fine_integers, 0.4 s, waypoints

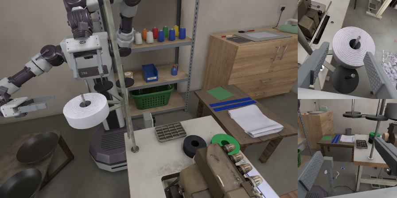R 459 -155 266, -10 99 -7, 96 11 27, 104. L 582 74 412, 79 4 -61, 5 -100 0, 68. Camera 1061 187 625, -80 13 -59, 21 98 -6
45852,-15516,26556,-10232,-15021,-13018,10399,58188,7409,41160,-27982,-617,-13719,6847

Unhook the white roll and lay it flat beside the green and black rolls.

45817,-15531,26563,-10232,-15038,-13022,10400,63249,-323,39556,-27250,-2202,-13882,6847
